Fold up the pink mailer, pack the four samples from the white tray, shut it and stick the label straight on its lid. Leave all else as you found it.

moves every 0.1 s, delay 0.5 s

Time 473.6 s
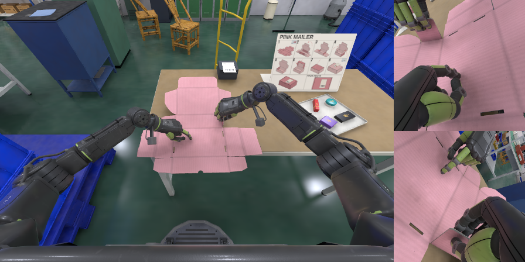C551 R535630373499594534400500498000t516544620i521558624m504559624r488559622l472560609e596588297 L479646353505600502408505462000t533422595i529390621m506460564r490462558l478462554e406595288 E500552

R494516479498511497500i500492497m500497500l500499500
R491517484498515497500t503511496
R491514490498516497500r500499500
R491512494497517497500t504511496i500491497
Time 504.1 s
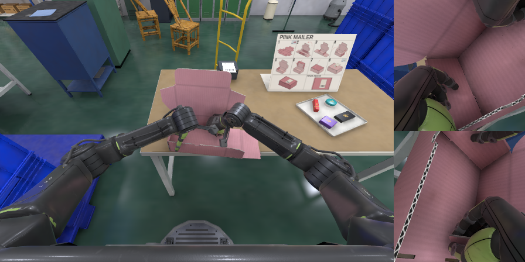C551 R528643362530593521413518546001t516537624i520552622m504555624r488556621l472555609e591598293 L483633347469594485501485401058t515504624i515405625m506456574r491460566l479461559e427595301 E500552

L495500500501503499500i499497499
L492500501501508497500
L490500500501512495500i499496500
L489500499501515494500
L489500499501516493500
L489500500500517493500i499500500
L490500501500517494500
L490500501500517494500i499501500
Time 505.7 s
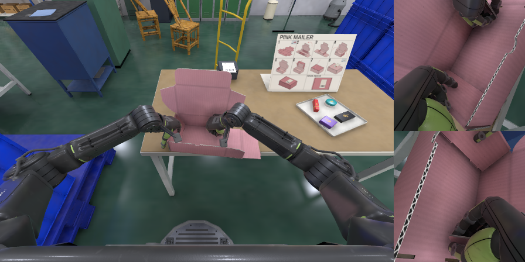C551 R528643362530593521413518546001t516537624i520551622m504555624r488556621l472555609e591597293 L475633349485599499444491418060t515504624i515400625m506456574r491460566l479461559e403590290 E500552

L500500505496513503500t500492501i500511502
L500501505496512504500t500496500m500500498r499499498
L500501504496512504500l500499499
L501500504497513503500r500500499
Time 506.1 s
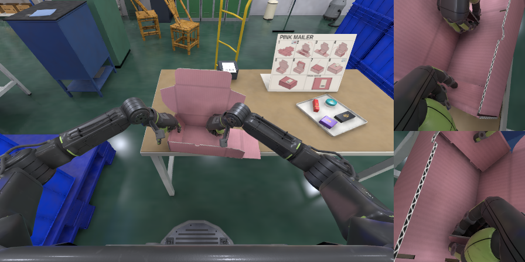C551 R528643362530593521413518546001t516537624i520551622m504555624r488556621l472555609e591597293 L473633351489599498422490439059t515503624i515402624m506456574r491460566l479461559e400585291 E500552

L501500505497512503500t500498500i500505500
L502501505497512504500i500505500l501500500
L503501504498512504500t500498500i500505500
L504502503499512505500t500497500i500505500m500500499
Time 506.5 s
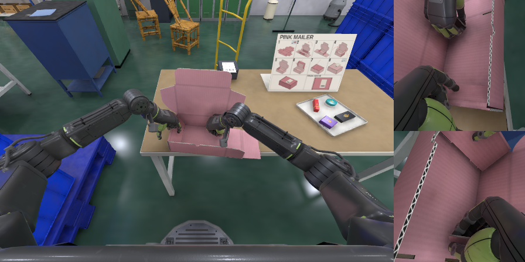C551 R528643361530593521413518546001t516537624i520551622m504555624r488556621l472555609e591597293 L472632353485599496413484454046t515494625i515408626m506456572r490459564l479461558e403583295 E500552

L505502503499513505500
L505503503499513505500t500497500i500504500
L505503503500512505500t500497499i501504499
L505503502500511505500t500496499i501505499
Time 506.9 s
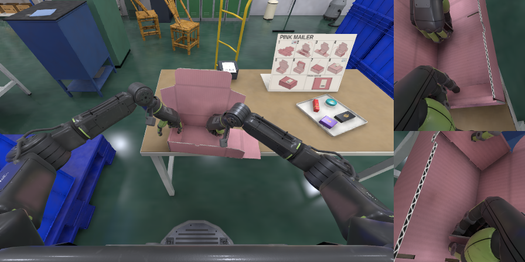C551 R528643361530593521413518546001t516537624i520551622m504555624r488556621l472555609e591597293 L473632356478597495406478475042t515491625i515413626m506456571r490459563l479460557e410581300 E500552

L505503501500510504500t500494499i500507499
L504504501500508503500t500493500i500508500
L504505500500505502500t500494500i500507500
L504506500500504502500t500494500i500506500
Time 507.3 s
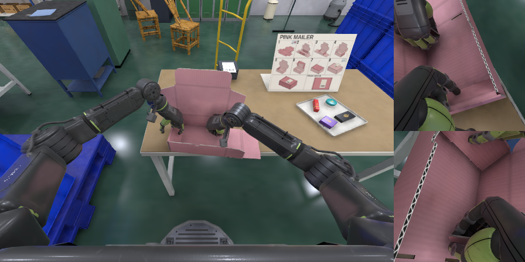C551 R528643361530593521413518546001t516537624i520551622m504555624r488556621l472555609e591597293 L474633357472596498404472492038t515489625i515416626m506456570r490459563l479460557e415580304 E500552

L503505500500503501500t500494499i500506499
L501504500t500494499i500506499
L500503500500501500500t500495499i500506499
L499503500
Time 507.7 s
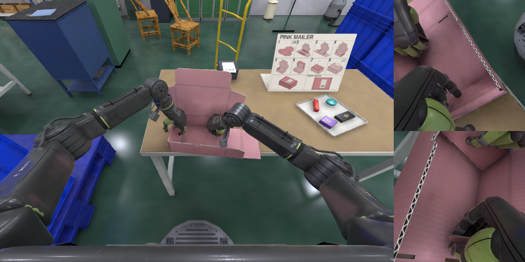C551 R528643361530593521413518546001t516537624i520552622m504555624r488556621l472555609e591597293 L476635358466594502406466507026t515481624i515425625m506456570r490459563l479460557e421580307 E500552

L499503500t500497500i500504500
L498502500t500497500m500500501
L497502500500500499500i501503500
L497503500
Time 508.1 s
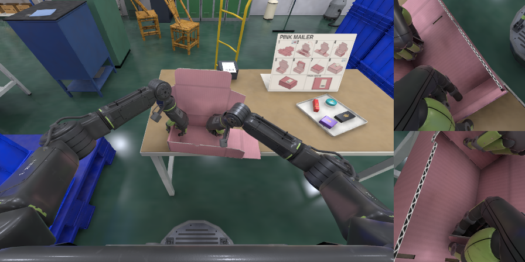C551 R528643361530593521413518546001t516537624i520552622m504555624r488556621l472555609e591597293 L477637358465594503407465510017t515475624i515430624m506456570r490459563l479460557e422580307 E500552

L497503500
L497503500i500504500
hold
hold
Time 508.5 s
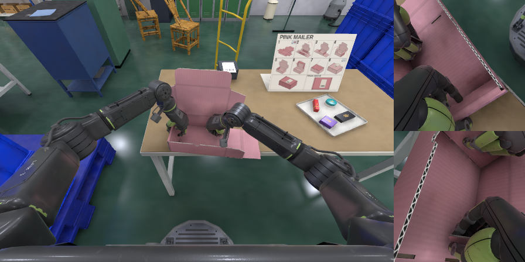C551 R528643361530593521413518546001t516537624i520552622m504555624r488556621l472555609e591597293 L477638358465594504407465511013t515473623i515432624m506457570r490459563l479460557e422580307 E500552

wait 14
L497503500500500500500
L496502500499500494500
L495501500498500487500
L494500501498499483500
L495499501498499483500
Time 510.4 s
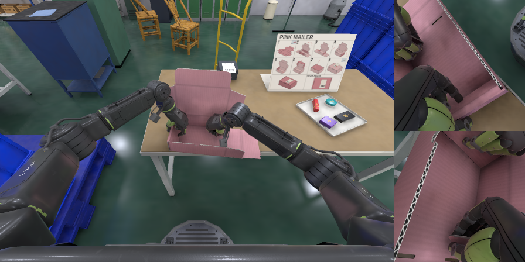C551 R528643362530593521413518546001t516537624i520552622m504555624r488556621l472555609e591598293 L477638359467594504406467511012t515472624i515433625m506457571r490459563l479460557e422581307 E500552

L494499501499499486500t501494499i501506499
L493500501499499489500t501491498i501506499e491504493
L493500501499499493500t501489498i501507499m500501498r500501499
Lt501487497l500500499
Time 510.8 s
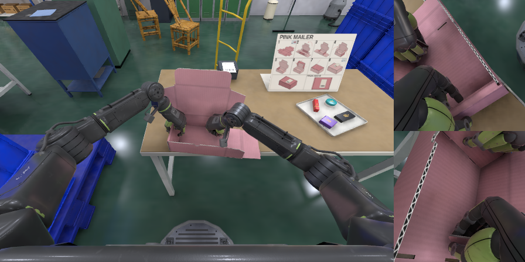C551 R528643361530593521413518546001t516537624i520552622m504555624r488556621l472555609e591597293 L477638358484599502402483512012t515472624i515433625m506456571r490459563l479460557e418584304 E500552

Lt501485496i500507498
Lt501484496
Lt501483495i501508497m500501498r500501498
L499500500500500500500t501482495i501508498m500501497l500500499
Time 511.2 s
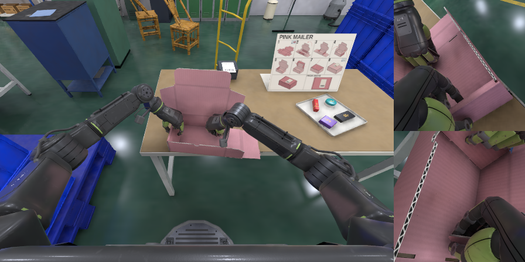C551 R527643361530593521413517546001t516538624i520552623m504555624r488556621l472555609e590598293 L477637358498600500401498513013t515473624i516436625m506455573r490458563l479460557e415586302 E500552

Lt501481495i501508498
L499499500t501480494i501508497
Lt502479494i502509497
L500499500500500500500t502478493i502510497r500501498
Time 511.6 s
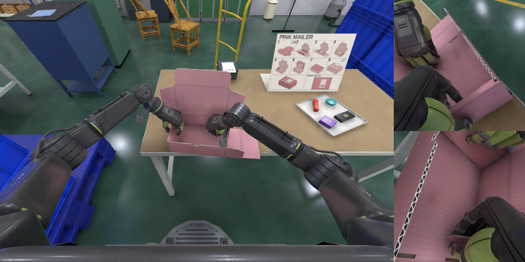C551 R527643361530593521413517546001t516538624i520552623m504555624r488556621l472555609e590598293 L477637358499600501401498513011t515473624i516438624m506455572r490457563l479460556e415585301 E500552

Lt502477492i502511496m500501497l500499499
Lt502476492i502512496
Lt502476491i502514495r500500499
Lt502475491m500501498r500500499
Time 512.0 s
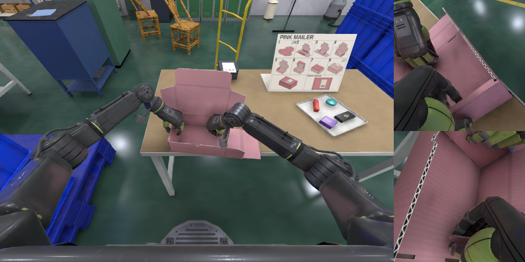C551 R528643361530593521413518546001t516537624i520551622m504555624r488556621l472555609e591597293 L478637358497600501401497514010t515472624i516440624m506455571r490458562l479460555e416585302 E500552

Lt502474490i502516494
Lt502473489m500501498r500500499l501500499
Lt503472489i503517493
Lt503471488i503518492m500501498r500500499
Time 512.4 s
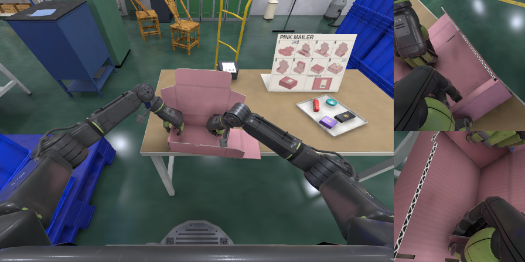C551 R528643361530593521413518546001t516537624i520551622m504555624r488556621l472555609e591597293 L478637358496600501401496515009t516471624i517440624m506454570r490458560l478459554e416585302 E500552

Lt503470488i503519492
Lt503469487i503520492m500501498
L501499499t503468486i503521491r500499499l500500499
Lt503467485i503522490m500500497
L499501500500497503500
L497503501501497509500t504465484i504524489r500500499l500499499
L498504499501499514500i496526487m500501498
L499505498501500516500t501465483i497528486
L499505501502500516500t505463482m500501498r499500499
